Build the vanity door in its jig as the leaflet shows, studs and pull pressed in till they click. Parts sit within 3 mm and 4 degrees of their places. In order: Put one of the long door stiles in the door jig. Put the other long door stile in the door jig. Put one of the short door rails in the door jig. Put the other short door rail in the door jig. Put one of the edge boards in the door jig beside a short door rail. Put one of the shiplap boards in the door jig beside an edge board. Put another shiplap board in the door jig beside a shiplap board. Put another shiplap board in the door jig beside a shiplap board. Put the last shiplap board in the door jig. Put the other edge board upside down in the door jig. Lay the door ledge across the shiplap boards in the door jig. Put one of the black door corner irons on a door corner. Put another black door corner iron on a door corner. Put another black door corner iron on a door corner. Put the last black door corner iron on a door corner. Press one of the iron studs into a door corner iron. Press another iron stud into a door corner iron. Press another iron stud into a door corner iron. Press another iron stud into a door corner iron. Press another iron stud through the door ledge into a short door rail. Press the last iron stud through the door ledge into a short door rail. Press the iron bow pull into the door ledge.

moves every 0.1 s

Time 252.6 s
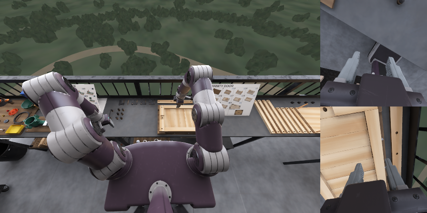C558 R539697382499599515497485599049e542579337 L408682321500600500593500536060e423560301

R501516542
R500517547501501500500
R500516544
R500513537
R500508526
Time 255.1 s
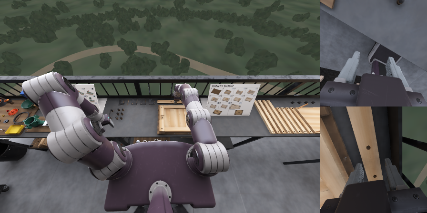C558 R539720407500599517500483599049e542621343 L408682321500600500593500536060e423560300

R501466498
R500466499
R501474498
R501483498
R501491499
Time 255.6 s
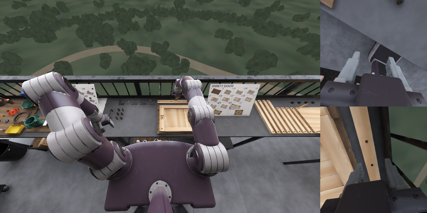C558 R539707407500599517500483599049e542605344 L408682321500600500593500536060e423560301

hold
hold
hold
R500501499 L501501499
R500508499e500510501 L501508499e500510501
R500516499e500518501 L501516499e499517502
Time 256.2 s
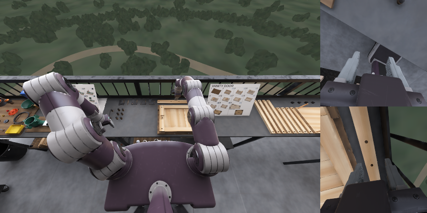C558 R539708407500599517500483599049e542606344 L408683321500600500593500536060e423560301

R501521498e500522500 L501520499e498521503
R501518499e500520500 L500518500e499519501
R501512499e500515500 L500513499e502516498
R500504499 Le503507496
hold
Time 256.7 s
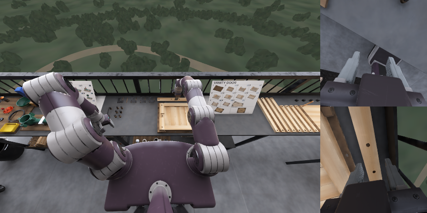C558 R539707407500599517500483599049e542605344 L408682321500600500593500536060e424560300

hold
hold
R501500499
R501502499
R501507498497500500500
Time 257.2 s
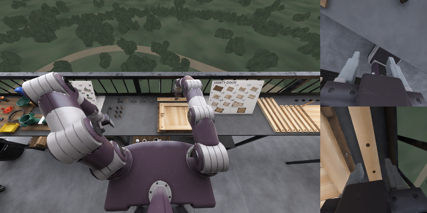C558 R539707407500599517500483599049e542605344 L408682321500600500593500536060e423560300

R501513498495500500500
R501517499496500500500
R501517499498500500500
R501515499
R500511499
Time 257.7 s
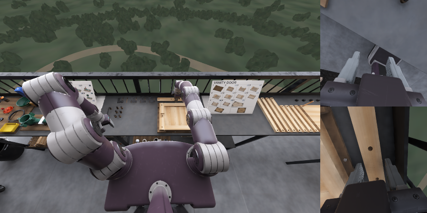C558 R539716407500599510500490599049e543618344 L408682321500600500593500536060e423560300

hold
hold
hold
R500501499500500500460
R500501499500500500460
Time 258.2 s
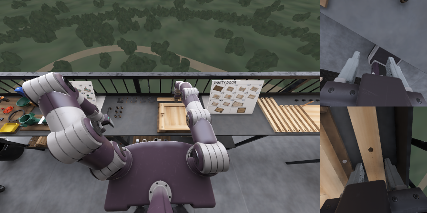C558 R539717407500599510500490599040e542620344 L408682321500600500593500536060e423560301

R500501499501500501460
R501501499500500501490
R501501499500500500490
R501501499500500500490
hold
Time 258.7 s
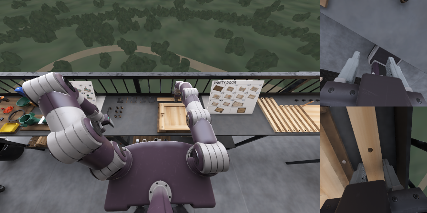C558 R539717407500599510499490599039e543620344 L408682321500600500593500536060e424560301

hold
hold
hold
R501494499
R501486498
R500472497
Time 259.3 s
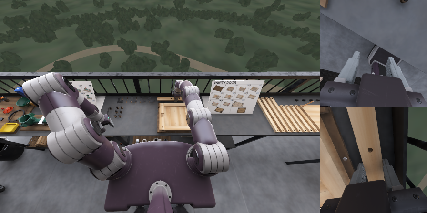C558 R539713406500599510499490599039e543617344 L408682321500600500593500536060e423560300

R501464493
R504468475
R508478455
R510488442
R510496440
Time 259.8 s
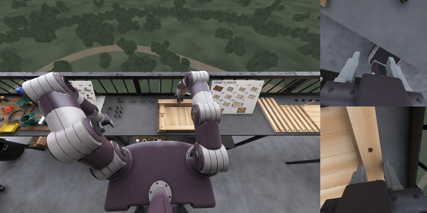C558 R542702387500599512499488599039e544589341 L408682321500600500593500536060e423560301

R511500439
R511500440
R509500448
R507502458
R505505473
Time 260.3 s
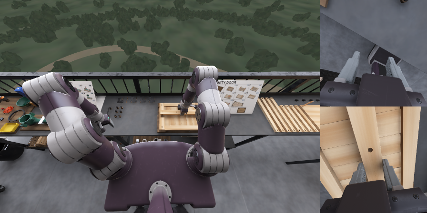C558 R547702361500599511499489599039e547578336 L408682321500600500593500536060e423560301

R503507485
R502505493
hold
hold
hold
R500500501497500500500
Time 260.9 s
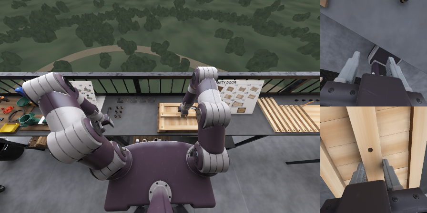C558 R547704358500599510499490599039e547579336 L408682321500600500593500536060e423560301

R500502500494500501500
R499503498492499502500
R499502498491499502500
R499503498493500501500
R500504499
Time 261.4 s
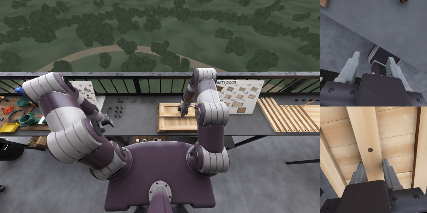C558 R547706358498600496499504600039e548582337 L408682321500600500593500536060e423560301

R501503499
R502501499
R502500499500500499500
R501501500500500498500
R500501501
